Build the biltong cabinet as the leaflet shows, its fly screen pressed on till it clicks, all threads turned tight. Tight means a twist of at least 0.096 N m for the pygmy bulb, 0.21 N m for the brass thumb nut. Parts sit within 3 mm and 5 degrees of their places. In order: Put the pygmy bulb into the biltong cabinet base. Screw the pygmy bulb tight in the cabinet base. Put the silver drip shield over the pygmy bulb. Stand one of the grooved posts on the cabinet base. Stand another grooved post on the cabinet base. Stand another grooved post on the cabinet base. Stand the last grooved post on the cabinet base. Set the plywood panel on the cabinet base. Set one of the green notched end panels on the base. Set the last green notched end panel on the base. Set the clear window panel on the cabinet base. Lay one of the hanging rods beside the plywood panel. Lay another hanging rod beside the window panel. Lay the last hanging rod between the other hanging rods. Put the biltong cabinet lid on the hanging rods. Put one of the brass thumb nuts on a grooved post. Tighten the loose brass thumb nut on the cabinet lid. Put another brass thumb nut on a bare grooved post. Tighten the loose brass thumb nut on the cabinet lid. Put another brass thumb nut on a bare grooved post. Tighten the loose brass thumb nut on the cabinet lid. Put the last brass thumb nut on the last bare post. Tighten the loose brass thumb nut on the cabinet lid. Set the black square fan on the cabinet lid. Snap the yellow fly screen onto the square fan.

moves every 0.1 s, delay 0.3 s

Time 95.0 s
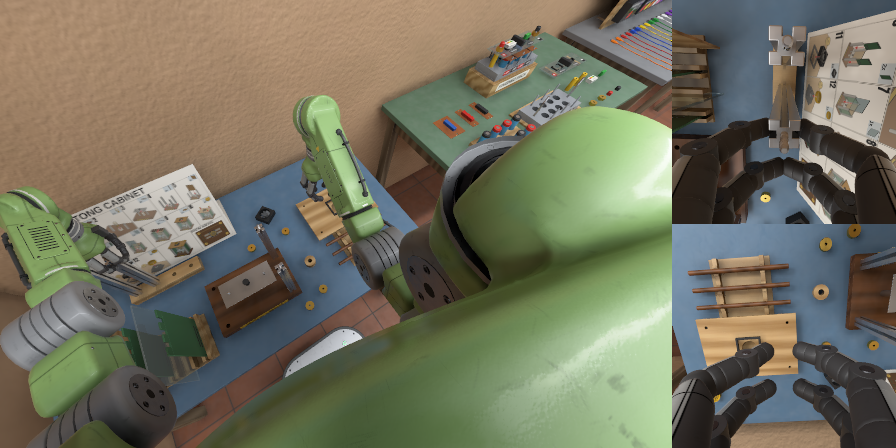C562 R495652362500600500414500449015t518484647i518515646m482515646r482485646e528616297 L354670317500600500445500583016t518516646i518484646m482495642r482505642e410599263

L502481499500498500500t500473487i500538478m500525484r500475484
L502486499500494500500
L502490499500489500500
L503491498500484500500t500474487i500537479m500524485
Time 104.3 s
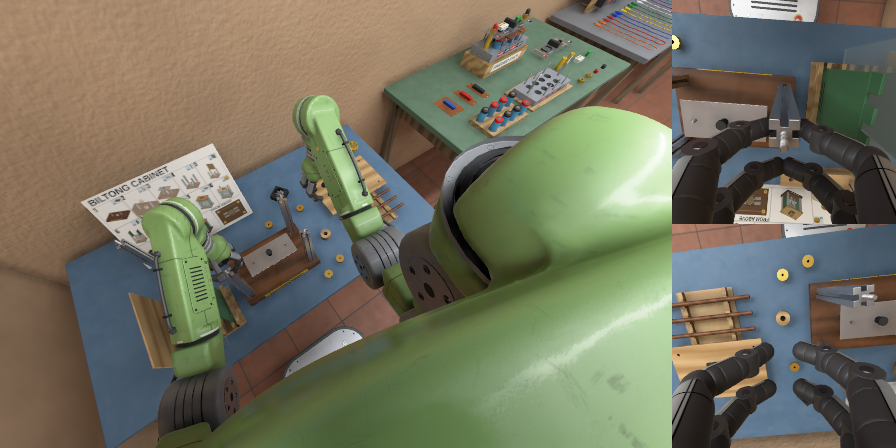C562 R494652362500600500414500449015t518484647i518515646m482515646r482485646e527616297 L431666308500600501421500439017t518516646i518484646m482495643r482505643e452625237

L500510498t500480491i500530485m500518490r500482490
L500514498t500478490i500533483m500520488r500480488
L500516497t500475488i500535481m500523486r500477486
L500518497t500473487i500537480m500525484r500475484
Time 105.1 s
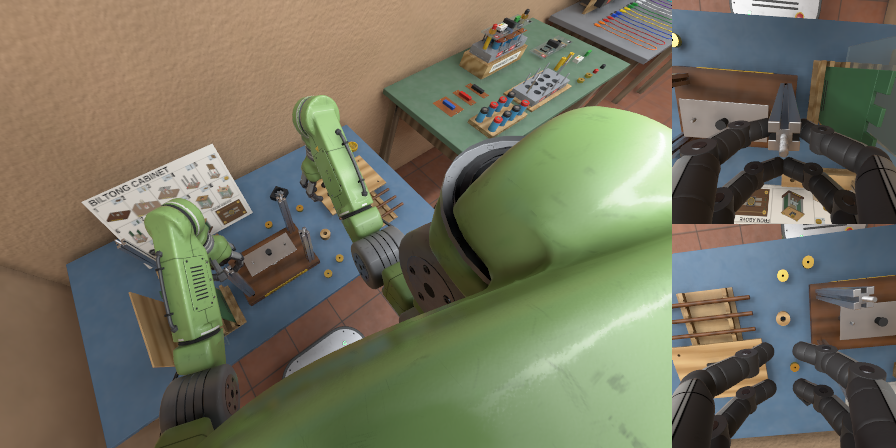C561 R494652363500600500414500449015t518484647i518515646m482515646r482485646e526617299 L430668310500600501421501439016t518516645i518484645m482495642r482505642e451627239

L499516495t500470484i500543474m500531478r500469478
L500512495m500531477r500469477
L500507495t500470484i500544474
L499502496
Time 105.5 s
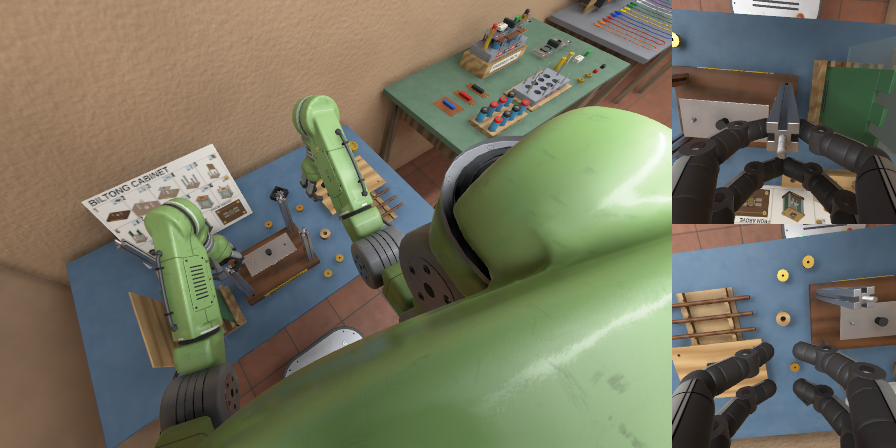C561 R494652363500600500414500449015t518484647i518515646m482515646r482485646e526617298 L430668310500600501421501439015t518515645i518483644m482495642r482505642e451627239

L499498497
L500495498
L501493498i500542473m500530478r500470478
Lt500470484i500541475m500529480r500471480
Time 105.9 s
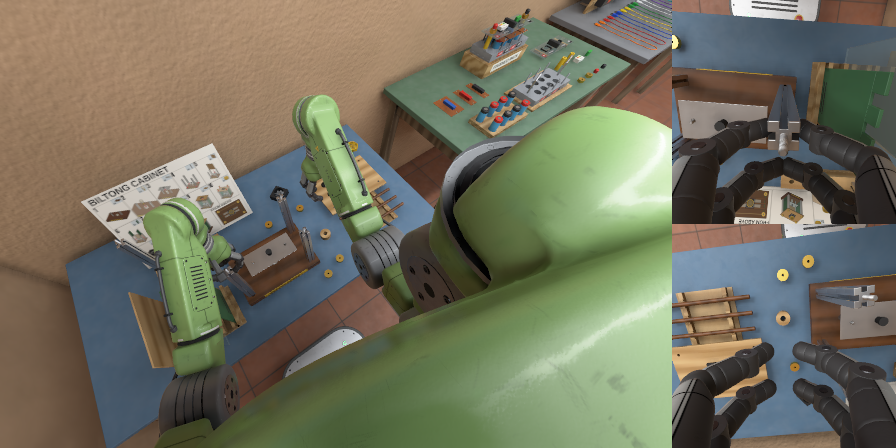C562 R494652362500600500414500449015t518484647i518515646m482515646r482485646e526616298 L431667309500600500421500439016t518515645i518484645m482495642r482505642e451626238

L501497498t500472485i500540476m500528482r500473482
Li500539477m500526482r500474482
Lt500473486i500538478m500525483r500475483
Li500537479m500525484r500475484
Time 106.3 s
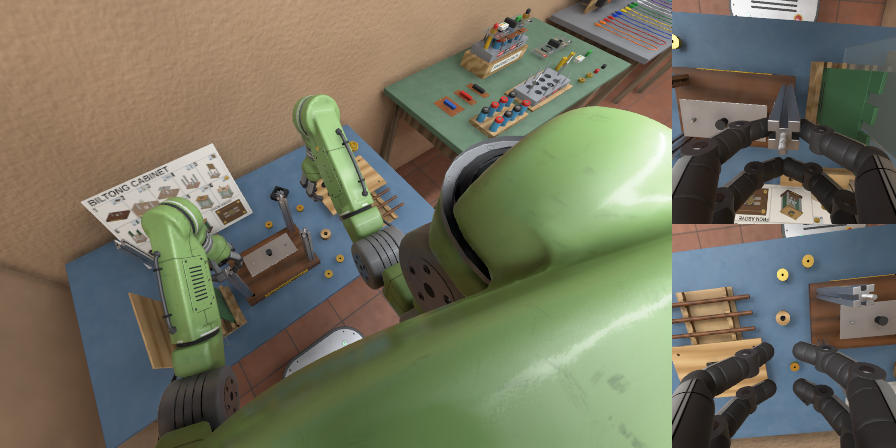C562 R494652362500600500414500449015t518484647i518515646m482515646r482485646e527616297 L431665309500600501421500439016t518516646i518484646m482495642r482505642e452626237

Lt500474487
L500500498r500476484
L501502498501500499500
L501505498501500498500i500536480m500524485r500476485
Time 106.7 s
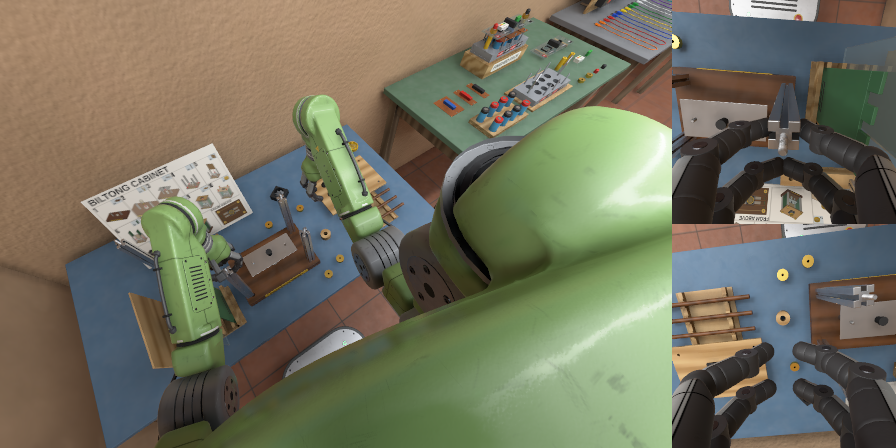C562 R494652362500600500414500449015t518484647i518515646m482515646r482485646e527616297 L431665309500600501421500439016t518516646i518484646m482495642r482505642e452625237

L500506499
L500505500
L500506499500500499500
L501506498
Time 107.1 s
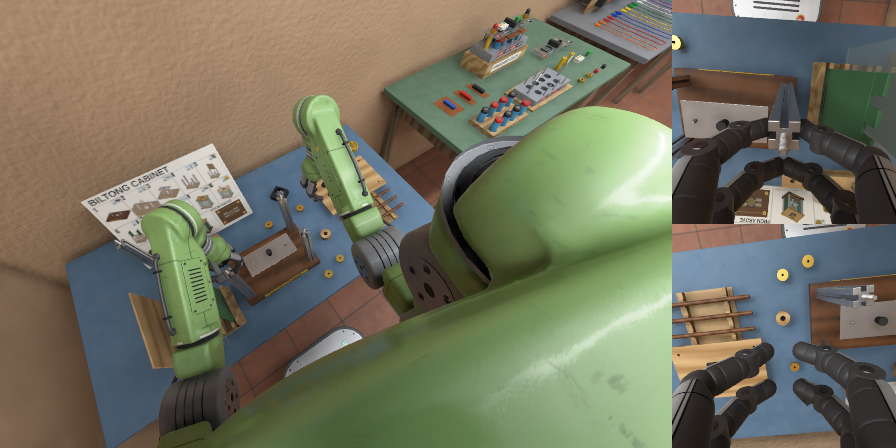C562 R494652362500600500414500449015t518484647i518515646m482515646r482485646e527616297 L431667309502600502421502439016t518516646i518484646m482495642r482505642e452626237

hold
hold
hold
L500502497i500537479m500525484r500476484
L500499497
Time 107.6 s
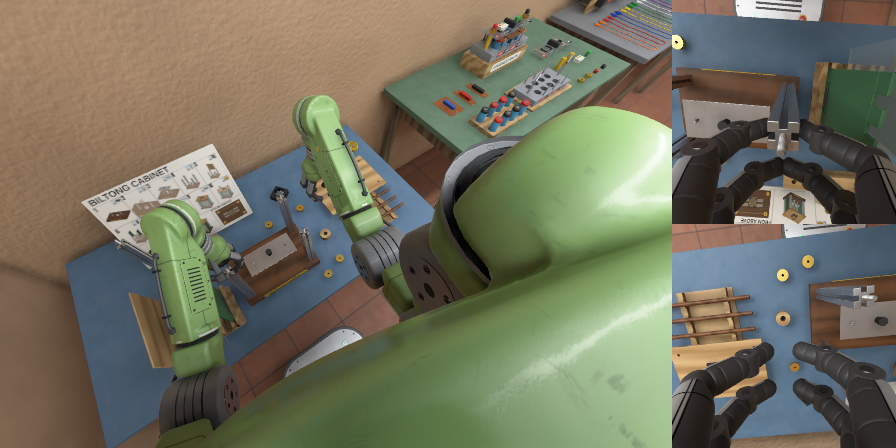C562 R494652362500600500414500449015t518484647i518515646m482515646r482485646e526616298 L431667309502600502421503439016t518516646i518484646m482495642r482505642e451627238

L500500499
L499502500
L500504499
L501506498
hold
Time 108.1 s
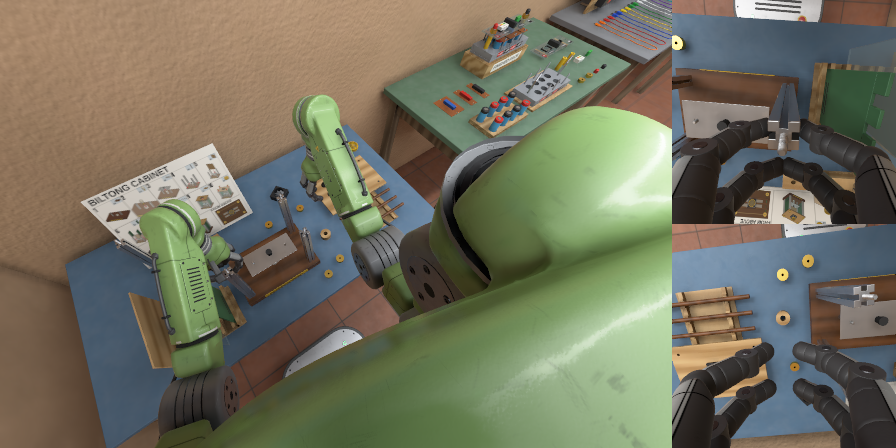C562 R494652362500600500414500449015t518484647i518515646m482515646r482485646e527616298 L431667309503600501421503439016t518516646i518484646m482495642r482505642e451627237

hold
hold
L499502498
L500499497
